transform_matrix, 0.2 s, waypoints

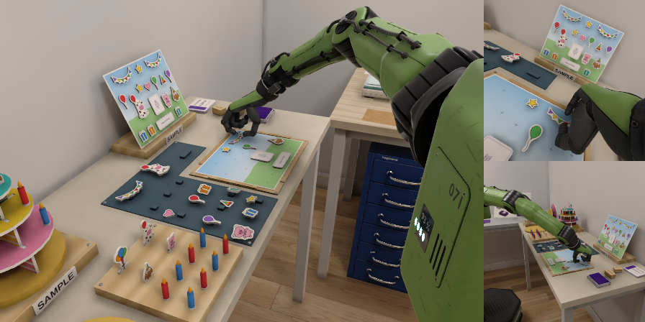R 366 -701 8, 8 19 -98, 95 -30 2, 9, tips 18 30 107, 18 65 108, 6 43 74, -10 40 66. Base. Camera 285 302 522, 6 -86 -51, -100 -7 -1
matrix: 0.289 0.954 0.082 0.366 0.936 -0.299 0.186 -0.701 0.202 0.023 -0.979 0.008; gripper: 0.009; thumb: 0.018 0.030 0.107; index: 0.018 0.065 0.108; middle: 0.006 0.043 0.074; ring: -0.010 0.040 0.066
base: 0.000 0.000 0.000

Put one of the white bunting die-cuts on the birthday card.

matrix: 0.290 0.953 0.084 0.366 0.936 -0.301 0.180 -0.701 0.197 0.026 -0.980 0.002; thumb: 0.018 0.030 0.106; index: 0.017 0.064 0.108
